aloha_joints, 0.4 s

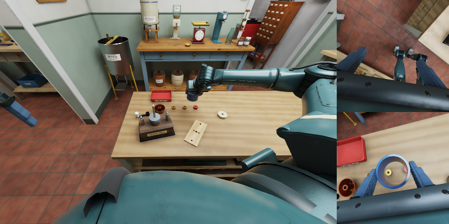R joints 89 67 -100 108 -131 65 75, 541 -373 147, 57 -22 -79, -36 -93 -1, 68. L joints 121 60 -104 106 -72 98 -135, 421 292 300, 0 0 -100, 0 -100 0, 110. Torso joints 402. Base. Head -23 46. Camera 104 -31 531, 64 -27 -72, -39 -92 0
[2.107, 1.054, -1.819, 1.854, -1.259, 1.712, -2.351, 1.00, 1.548, 1.173, -1.754, 1.888, -2.287, 1.127, 1.307, 0.62, 0.402, 0.000, 0.000, 0.000, -0.398, 0.799]

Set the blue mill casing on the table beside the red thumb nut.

[2.106, 1.055, -1.819, 1.854, -1.260, 1.711, -2.352, 1.00, 1.473, 1.186, -1.819, 1.628, -2.288, 0.888, 1.224, 0.52, 0.402, 0.000, 0.000, 0.000, -0.397, 0.798]
